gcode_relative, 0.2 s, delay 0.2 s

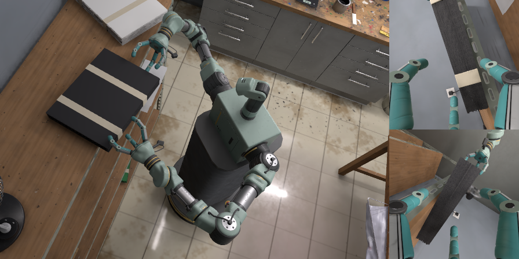R 326 -383 1244, 79 58 -19, 15 12 98, 110, tips 0 -63 147, 55 31 147, -55 31 147. L 531 -114 1251, 27 -96 -3, -20 -3 -98, 111, tips 0 64 146, 55 -32 147, -55 -32 147. Camera 685 404 2428, -31 -32 -89, -88 45 15

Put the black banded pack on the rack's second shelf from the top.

T1 G91 G1 X0.0 Y0.0 Z0.0 A0.0 B0.0 C0.0 S110.8
T2 G91 G1 X-3.4 Y-5.2 Z-5.2 A2.6 B-1.7 C-2.0 S111.4
